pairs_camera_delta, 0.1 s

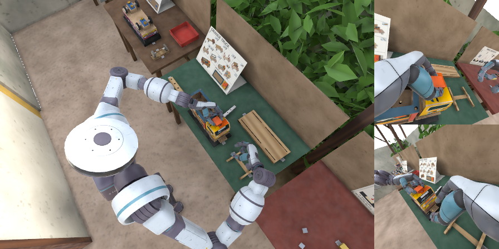R 280 147 1376, -62 -3 78, 45 -83 33, 20, tips 21 29 153, 23 86 155, 9 54 93. L 186 -23 1494, 49 84 24, -83 53 -16, 22, tips 23 -30 153, 22 -88 155, 9 -56 78. Base. Camera 1574, -9 -41 -91

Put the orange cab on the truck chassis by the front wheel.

R: position x=+0 y=+0 z=+0 thumb thumb_x=+1 thumb_y=+0 thumb_z=+1 index index_x=+0 index_y=+0 index_z=+0 middle middle_x=+0 middle_y=+0 middle_z=+0 | L: position x=+0 y=+2 z=+4 grip=-15 thumb thumb_x=+2 thumb_y=-23 thumb_z=-6 index index_x=+3 index_y=+23 index_z=-6 middle middle_x=+0 middle_y=+1 middle_z=+1 | base forward=+0 left=+0 turn_left=+0.0
